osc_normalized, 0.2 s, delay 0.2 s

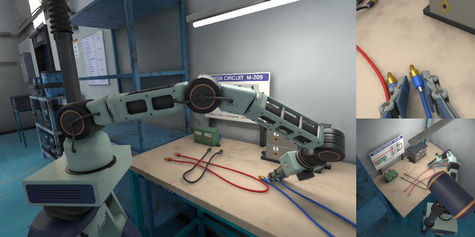R 647 171 23, -20 69 -70, 96 28 0, 25. Camera 382 -559 426, -12 97 -22, 99 11 -6

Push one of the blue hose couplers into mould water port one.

[0.000, -0.001, 0.000, 0.000, 0.000, 0.000, 1.00]
